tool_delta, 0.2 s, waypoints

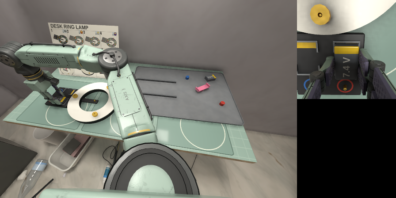R -473 463 369, 0 100 0, -15 0 -99, 35. Base. Head 3 52. Camera 509, 0 79 62, 100 0 0

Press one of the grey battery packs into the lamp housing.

R500500500500500500510 B500500500 E501500
